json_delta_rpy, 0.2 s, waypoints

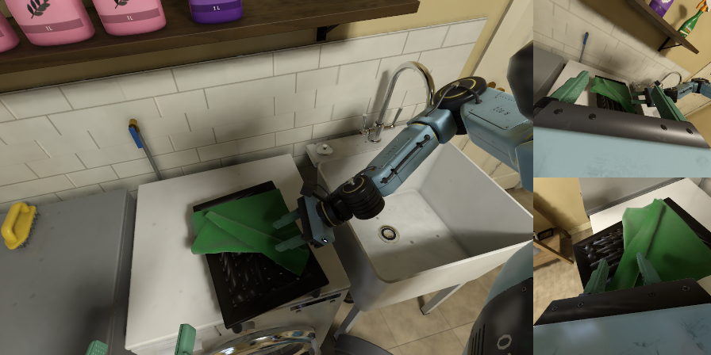R 411 -163 1038, 66 46 -59, 58 -81 1, 50. L 418 150 1258, 54 -83 -13, -79 -55 28, 110. Camera 246 125 1611, 37 -56 -74, -86 -51 -5

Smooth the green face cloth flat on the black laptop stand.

{"right": {"position": {"x": 40.1, "y": 3.3, "z": -2.4}, "rotation": {"roll": 0.0, "pitch": 0.0, "yaw": -7.3}, "grip": 0.49}, "left": {"position": {"x": 0.3, "y": 0.0, "z": -0.1}}}
